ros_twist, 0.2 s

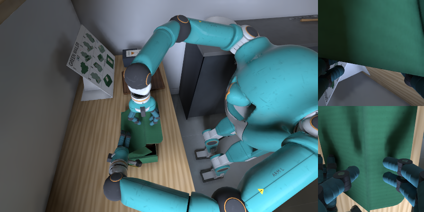R 546 37 998, -1 0 -100, -100 -1 1, 31, tips 0 -25 146, 12 24 147, -12 24 147. L 660 70 900, 7 -82 -57, 47 53 -71, 74, tips 0 46 145, 12 -45 147, -12 -45 147. Base. Camera 532 352 1508, -8 -60 -80, -99 14 0

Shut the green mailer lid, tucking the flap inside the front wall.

right_twist: {linear: {x: -0.019, y: -0.005, z: -0.014}, angular: {x: -0.02, y: 0.03, z: -0.03}}
right_gripper: {position: 0.032}
right_thumb: {thumb_x: 0.000, thumb_y: 0.000, thumb_z: 0.000}
right_index: {index_x: 0.000, index_y: 0.000, index_z: 0.000}
right_middle: {middle_x: 0.000, middle_y: 0.000, middle_z: 0.000}
left_twist: {linear: {x: 0.000, y: 0.000, z: 0.000}, angular: {x: 0.00, y: 0.00, z: 0.00}}
left_gripper: {position: 0.073}
left_thumb: {thumb_x: 0.000, thumb_y: 0.000, thumb_z: 0.000}
left_index: {index_x: 0.000, index_y: 0.000, index_z: 0.000}
left_middle: {middle_x: 0.000, middle_y: 0.000, middle_z: 0.000}
cmd_vel: {linear: {x: 0.000, y: 0.000}, angular: {z: 0.00}}
